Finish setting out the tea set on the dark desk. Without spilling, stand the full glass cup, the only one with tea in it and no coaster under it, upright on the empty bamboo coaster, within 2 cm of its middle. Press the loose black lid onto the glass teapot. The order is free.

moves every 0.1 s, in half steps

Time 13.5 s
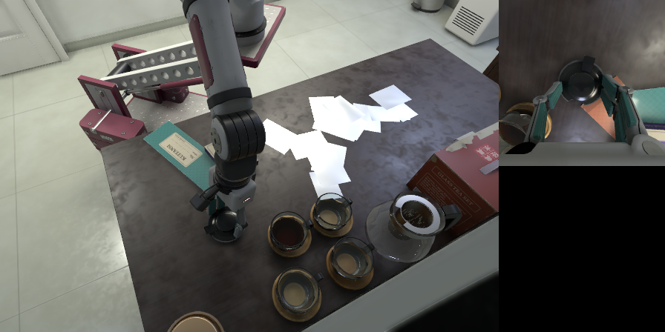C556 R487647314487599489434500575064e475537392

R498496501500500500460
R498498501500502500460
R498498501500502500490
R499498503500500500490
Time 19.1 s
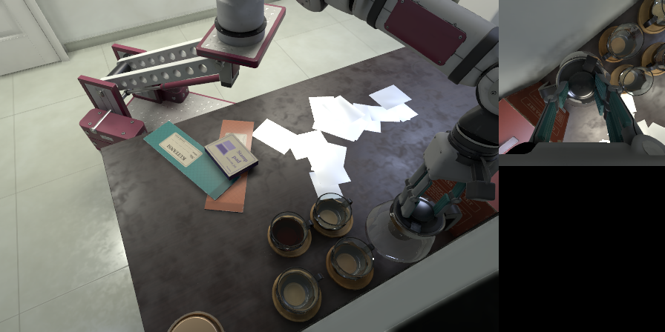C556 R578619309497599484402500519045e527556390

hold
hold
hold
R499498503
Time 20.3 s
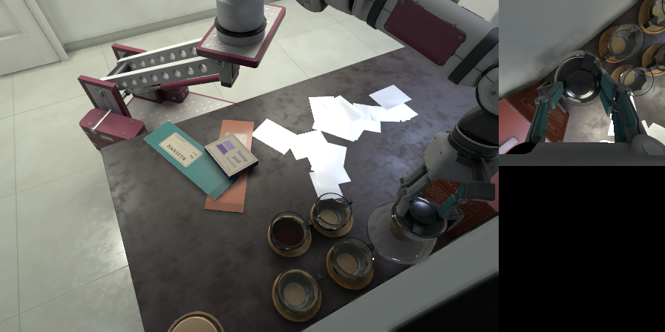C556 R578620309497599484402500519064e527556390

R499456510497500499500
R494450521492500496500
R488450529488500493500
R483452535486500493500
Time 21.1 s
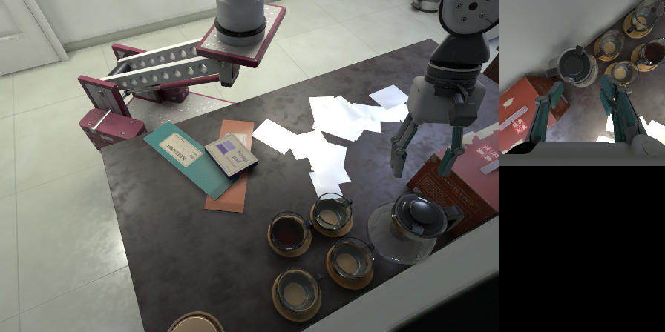C556 R572604322508592462403515518064e508520405

R469468561470500484500
R470470556473500484540
R479476545481498489540
R489486527488498493540
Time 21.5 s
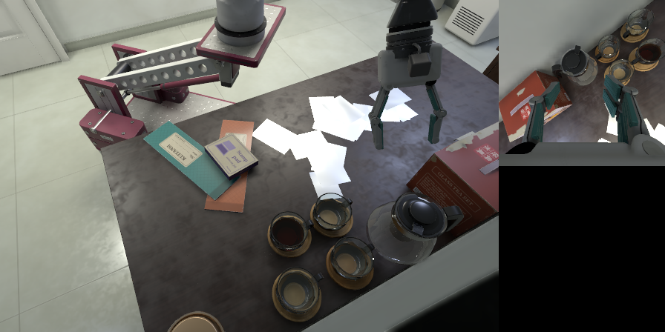C556 R567598333517581444405529513086e503504423

R495492511496500498534
hold
hold
hold
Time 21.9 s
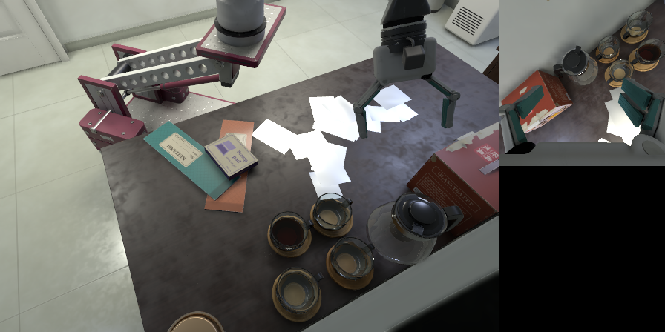C556 R566598334518580443405530512120e504503425

hold
hold
hold
hold
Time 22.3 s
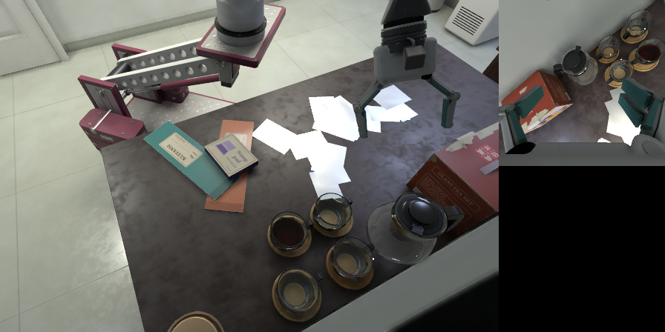C556 R566598334518580443405530512120e504503425

hold
hold
hold
hold
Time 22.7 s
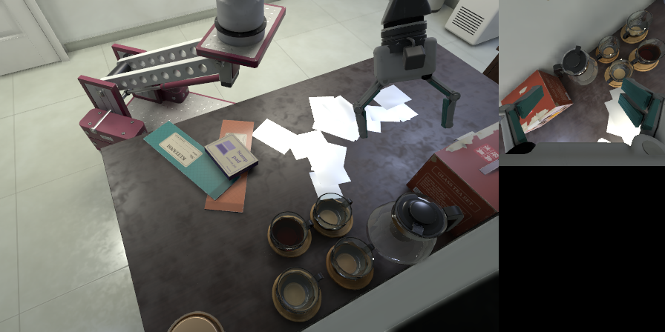C556 R566598334518580443405530512120e504503425

hold
hold
hold
hold
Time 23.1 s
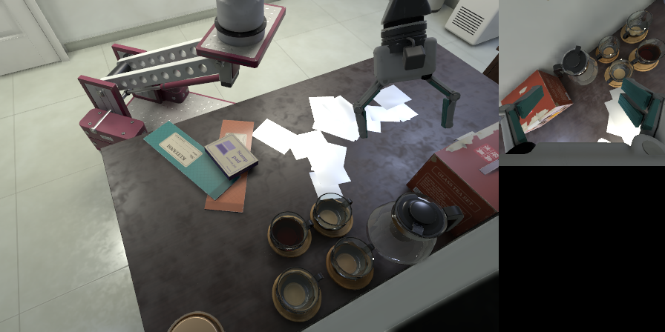C556 R566598334518580443405530512120e504503424

hold
hold
hold
hold
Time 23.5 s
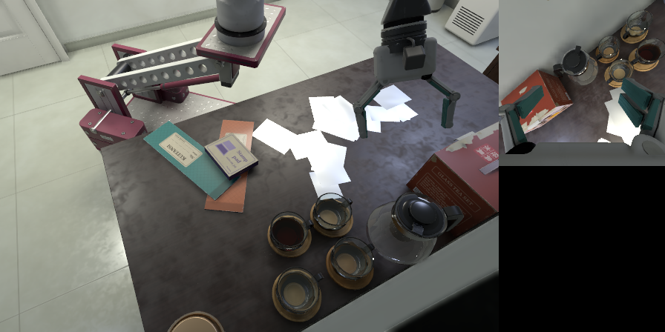C556 R566598334518580443405530512120e504503424

done
